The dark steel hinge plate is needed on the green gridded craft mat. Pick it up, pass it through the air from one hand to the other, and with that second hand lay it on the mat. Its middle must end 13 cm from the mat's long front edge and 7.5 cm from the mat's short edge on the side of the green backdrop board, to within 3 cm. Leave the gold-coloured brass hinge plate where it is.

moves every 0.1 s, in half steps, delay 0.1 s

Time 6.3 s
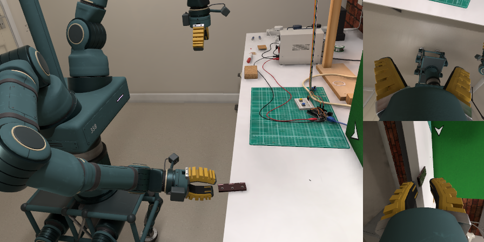C530 R506637402598517500517402500028e420570354 L511569504500600500479500402087e449477541

R525512501501500475500
R529506502
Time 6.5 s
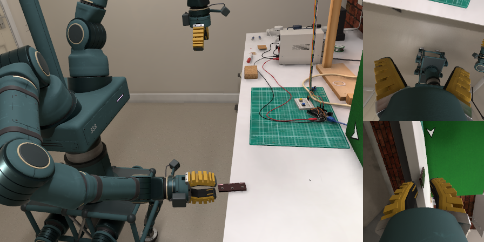C530 R507639402600507500507400500028e419578356 L511569504500600500479500402087e449477541

R529500500
R525500501
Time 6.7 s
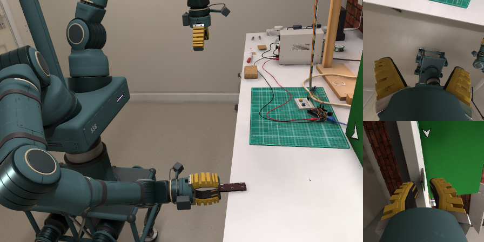C530 R511640402600500500500400500028e421581357 L511569504500600500479500402087e449477541

R515500500
hold
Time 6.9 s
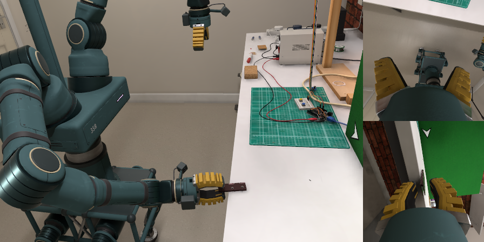C530 R514640402600500500500400500028e422581358 L511569504500600500479500402087e449477541

hold
hold
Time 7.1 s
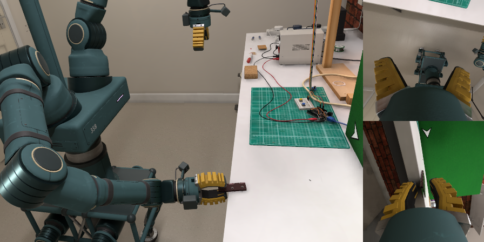C530 R514640402600500500500400500028e423581358 L511569504500600500479500402087e449477541

R500500500500500500472
hold
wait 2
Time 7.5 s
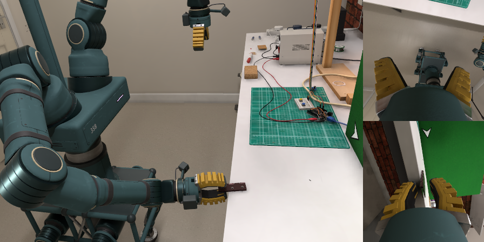C530 R514640402600500500500400500028e423581358 L511569504500600500479500402087e449477541

hold
hold
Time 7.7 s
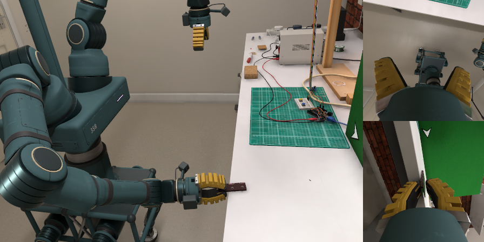C530 R514640402600500500500400500005e423581358 L511569504500600500479500402087e449477541

R500492500502500501500 L506504493498498499500
R498476499508500500500 L519512484494498500500
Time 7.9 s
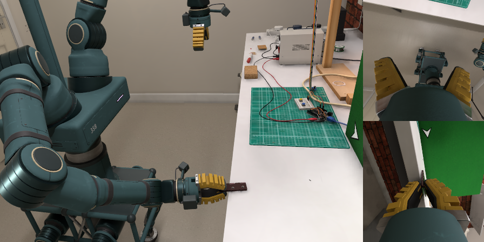C530 R514640402600500500500400500003e423581358 L511569504500600500479500402087e449477541

R501454504519498499500 L535520470489496501500
R511434513529498500500 L549530457485492502500
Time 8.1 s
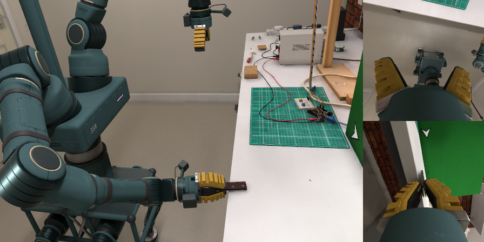C530 R514637402600500500500400497003e422580358 L513570502500600498480498402087e451477540

R523428529535498499500 L559536450481490501490
R537436547539498500500 L562540447481490501500
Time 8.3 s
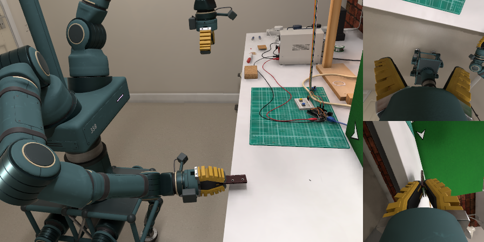C530 R515631403600500500500401488003e421577356 L518573498499600493482493402087e456480538

R545456562539498500500 L560540448482492499480
R548466573539498500500 L558542446479490500500
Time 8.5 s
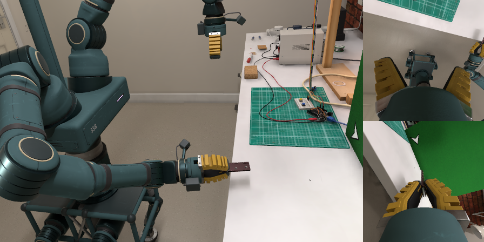C530 R518624408600500501501403474003e423575357 L524577493499599487486487402087e462484536

R547480579537498500500 L558544446479490500483
R548486584539498500500 L559544444479490500500
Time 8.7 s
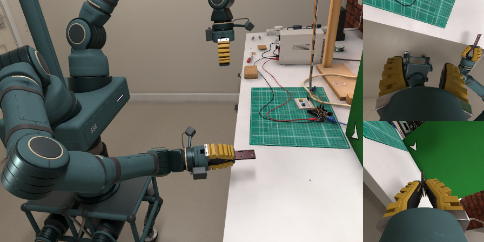C530 R523621415600501502501408461003e427577359 L530582487499598480489480403068e468489534

R546492583539498500500 L555546444480490499488
R544492583539498500500 L553548444480490499500
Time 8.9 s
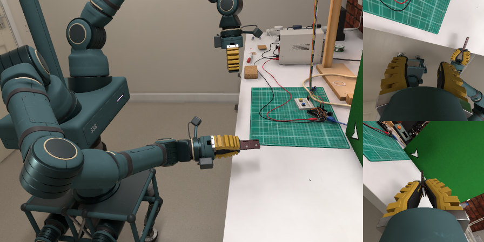C530 R528619424600501502502415448003e432581363 L536586482500596473493473404057e474495532

R542494582537498500500 L550550447481490501488
R541496584537498500500 L546554446481490501500
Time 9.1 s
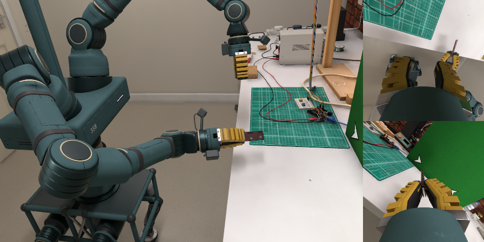C530 R533618432600500503502423436003e437586368 L542591476501594466496466406047e480501530

R540500581537498502500 L539556448481492501495
R536500574533498501500 L530554452482492499500
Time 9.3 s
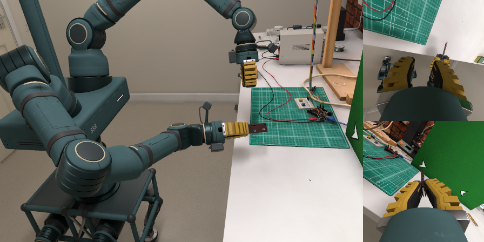C530 R537618441600500504503432427003e442591374 L547597470501592460500460408037e485508528

R529500560527498499500 L521548462484492500500
R520500541519500499500 L511534474490494499500
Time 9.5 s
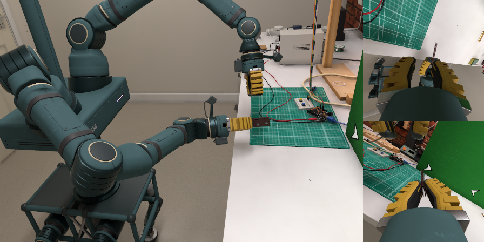C530 R541618449600500505504442419003e446596380 L550602465502589455502455411034e488515527

R510500524512500501500 L504520486494496498500
L500508494
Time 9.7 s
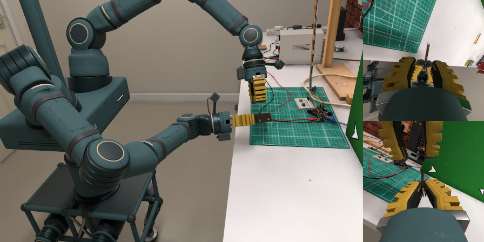C530 R543618454600500505504448415003e448598384 L552607463503587451504451413034e490519526

R499500502
hold
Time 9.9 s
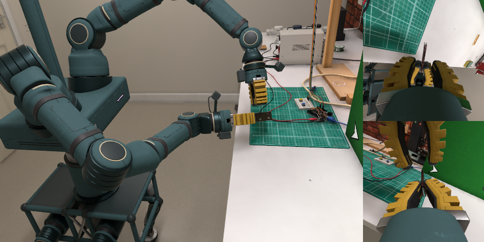C530 R544618455600500505504450413003e448599385 L552607462504587450505450413034e490520526

hold
L502512492
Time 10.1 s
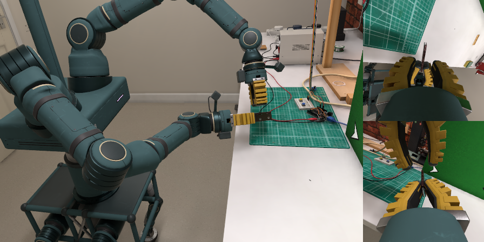C530 R544618455600500505504450413003e448599385 L552608462504587450505450413034e491520526

L504526485
L503536480
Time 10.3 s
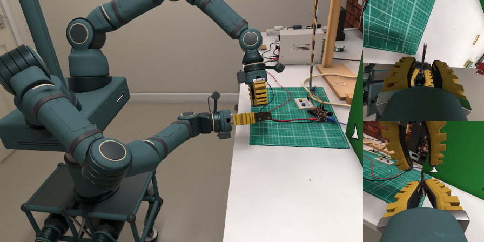C530 R544618455600500505504450414003e448599385 L552608461504587450504450414034e491521526

L503532482
L502524486500502500500
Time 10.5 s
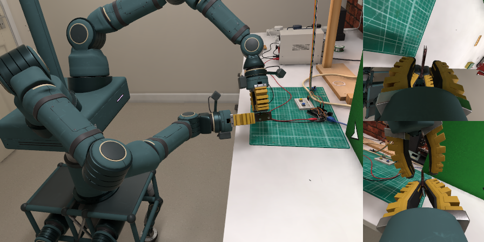C530 R544618455600500505504450414003e448599385 L552613459504587450504450413034e492524524

L501516490500502500466
L502510494
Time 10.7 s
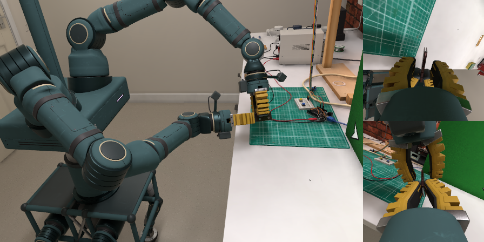C530 R544618455600500505504450414003e448599385 L552615458504587450504450413034e493526523

hold
hold
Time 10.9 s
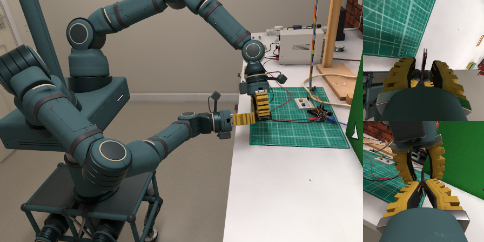C530 R544618455600500505504450414003e448599385 L553616457504587450504450413032e493527522

hold
hold
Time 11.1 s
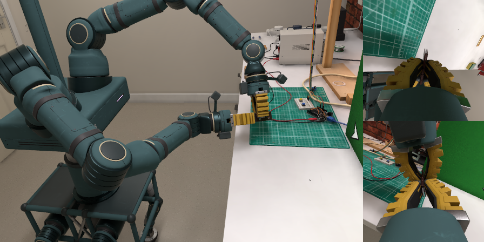C530 R544618455600500505504450414003e448599385 L553616457504587450504450413004e493527522

hold
hold
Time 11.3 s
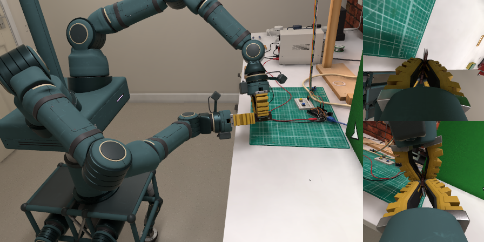C530 R544618455600500505504450414003e448599385 L553616457504587450504450413003e493527522

hold
R500498500500500500526
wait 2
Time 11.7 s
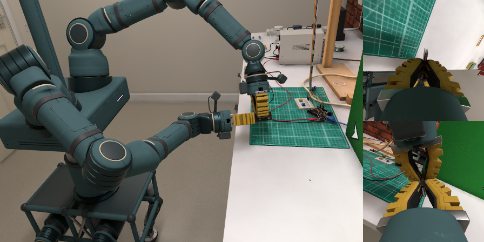C530 R544618455600501505504450414003e448599385 L553616457504587450504450413003e493527522

hold
hold
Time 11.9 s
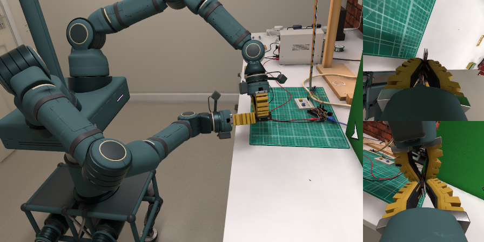C530 R544618455600500505504450414018e448599385 L552616457504587450504450413003e493527522

hold
R492500500 L508500500500496500500
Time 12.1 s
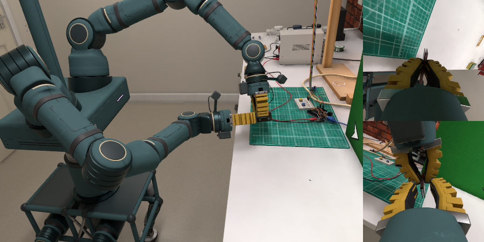C530 R544618455600500505504450414028e448599385 L553616457504587450504450413003e493527522

R478500498 L522502502499492502500
R458498493 L538506504499488502500
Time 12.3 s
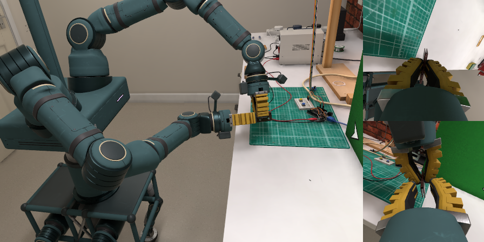C530 R543618455600500505504450414028e448599385 L553616457504587450505450413003e493527522

R441494482 L556514509500484500500
R434488469501500498513 L565522514500480500500
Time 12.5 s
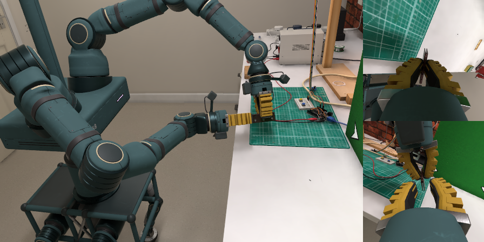C530 R539618454600501505504450414028e446599383 L557617457505587450508450414003e494530521

R441484457 L564530516500478500500
R450478447500500500535 L562536517500476500500
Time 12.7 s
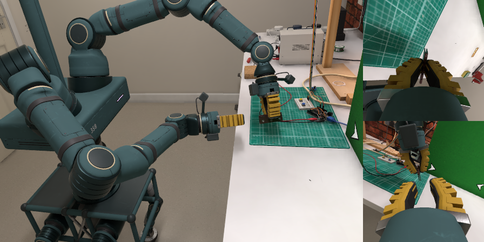C530 R532617452600500505504450413028e441599378 L563619459508587451514450414003e495535519

R463472440 L556540515501478498500
R472472436500500500540 L548544515501480498500
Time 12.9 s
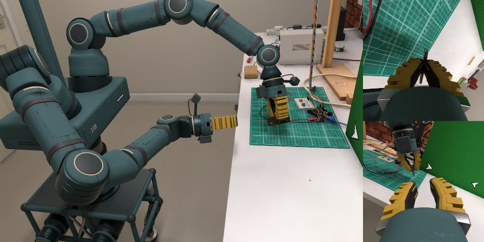C530 R527615446600500505504450413035e436597373 L570622460512587452521450416003e496541517

R483474439500500500522 L537542510498482499500
R490478452500500500512 L526536505498486499500
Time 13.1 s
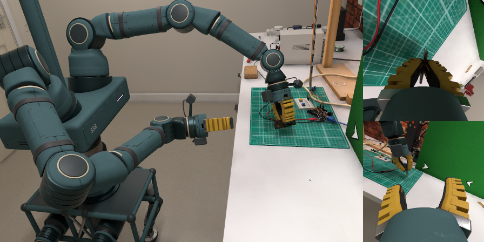C530 R524612440600500505504450413075e431593367 L575627462515587453527450418003e497549515

R495484465 L516526502500490500500
R497492481 L508514500
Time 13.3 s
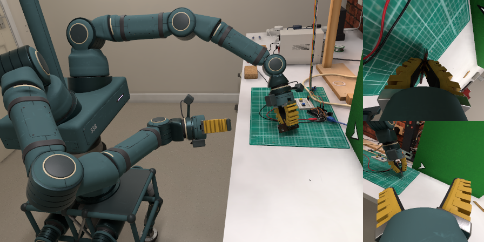C530 R523609434600501505505450413087e427590364 L578631463518587453532450420003e497554513

L502506499501498498500
L500502500
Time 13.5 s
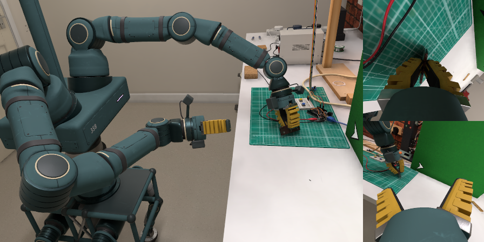C530 R522608432600500505504450413087e426589362 L579633463519587454533450420003e497557512

R500500500
hold
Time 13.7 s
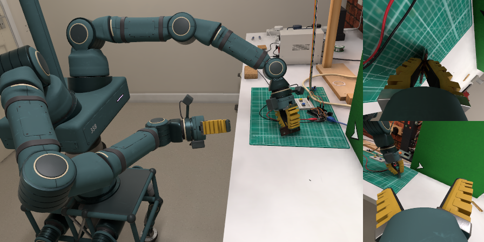C530 R522608432600500505504450413087e426589362 L579633463520587454533450420003e497556512

L500500500
L500504500
L500508500
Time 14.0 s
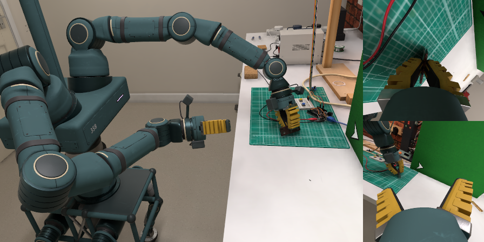C530 R522608431600500505504450413087e426589362 L579633463520587454533450420003e497556512

L500510500
L500508500
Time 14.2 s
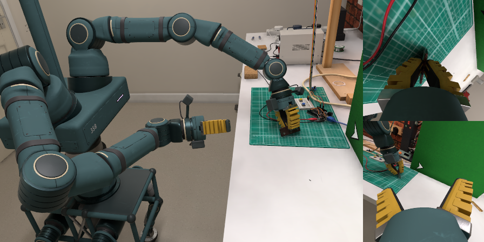C530 R522608431600500505504450413087e426589362 L579634463520587454533450420003e497557512

L500500500
hold
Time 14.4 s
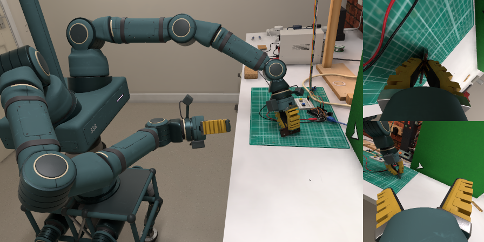C530 R522608432600500505504450413087e426589362 L579634463520586454533450420003e497558512

hold
hold
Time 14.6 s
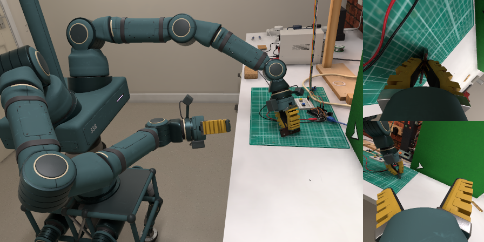C530 R522608431600500505504450413087e426589362 L579634463520587454533450420003e497558512

hold
hold
